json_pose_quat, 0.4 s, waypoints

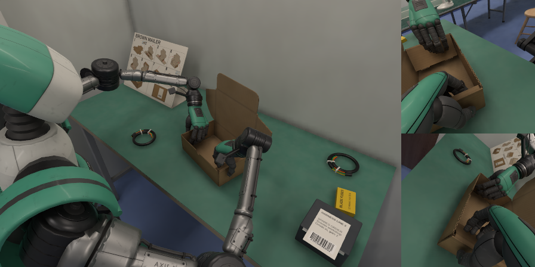R 513 -105 57, 0 1 -100, 2 100 1, 36, tips 15 22 124, 21 71 124, 4 75 125, -13 70 122, -27 72 110. L 510 116 35, -39 6 -92, 6 100 3, 4, tips 16 -41 123, 22 -60 124, 5 -60 124, -12 -59 121, -27 -59 109. Base. Camera 151 -533 668, 42 65 -63, 82 -57 -5
{"right": {"position": [0.513, -0.105, 0.057], "rotation": [0.001, 0.008, 1.000, 0.007], "gripper": 0.036, "thumb": [0.015, 0.022, 0.124], "index": [0.021, 0.071, 0.124], "middle": [0.004, 0.075, 0.125], "ring": [-0.013, 0.070, 0.122], "little": [-0.027, 0.072, 0.110]}, "left": {"position": [0.510, 0.116, 0.035], "rotation": [0.202, -0.028, -0.979, -0.023], "gripper": 0.004, "thumb": [0.016, -0.041, 0.123], "index": [0.022, -0.060, 0.124], "middle": [0.005, -0.060, 0.124], "ring": [-0.012, -0.059, 0.121], "little": [-0.027, -0.059, 0.109]}, "base": [0.000, 0.000, 0.000]}

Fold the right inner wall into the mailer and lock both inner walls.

{"right": {"position": [0.513, -0.113, 0.041], "rotation": [-0.003, 0.008, 1.000, -0.015], "gripper": 0.027, "thumb": [0.015, 0.027, 0.123], "index": [0.021, 0.068, 0.125], "middle": [0.004, 0.071, 0.125], "ring": [-0.013, 0.067, 0.121], "little": [-0.028, 0.068, 0.110]}, "left": {"position": [0.510, 0.117, 0.034], "gripper": 0.000, "thumb": [0.018, -0.067, 0.110], "index": [0.021, -0.043, 0.118], "middle": [0.004, -0.054, 0.122], "ring": [-0.012, -0.054, 0.119]}}
